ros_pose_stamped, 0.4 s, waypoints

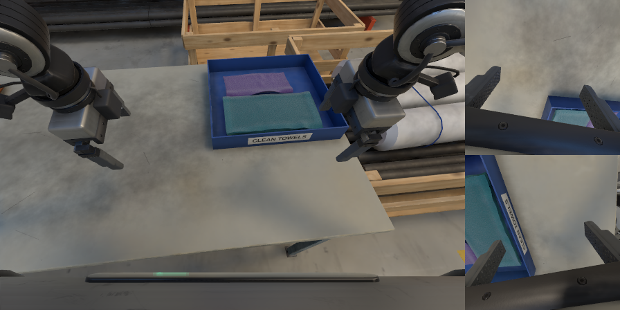R 365 -205 1034, 14 1 -99, -99 -9 -14, 110. L 350 224 1030, 16 -1 -99, 98 9 16, 110. Base. Head 0 57. Camera 110 0 1337, 54 0 -84, 0 -100 0
right_pose: {position: {x: 0.3652, y: -0.2052, z: 1.0336}, orientation: {x: -0.736, y: 0.673, z: -0.049, w: 0.053}}
right_gripper: {position: 0.1100}
left_pose: {position: {x: 0.3502, y: 0.2236, z: 1.0303}, orientation: {x: 0.671, y: 0.736, z: 0.052, w: 0.064}}
left_gripper: {position: 0.1098}
base: {forward: 0.0000, left: 0.0000, turn_left: 0.000}
head: {pan: -0.001, tilt: 0.999}

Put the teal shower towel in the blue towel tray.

right_pose: {position: {x: 0.3643, y: -0.2035, z: 1.0338}, orientation: {x: -0.736, y: 0.673, z: -0.049, w: 0.053}}
left_pose: {position: {x: 0.3447, y: 0.2261, z: 1.0333}, orientation: {x: 0.672, y: 0.737, z: 0.055, w: 0.051}}
left_gripper: {position: 0.1100}
head: {pan: 0.000, tilt: 0.999}
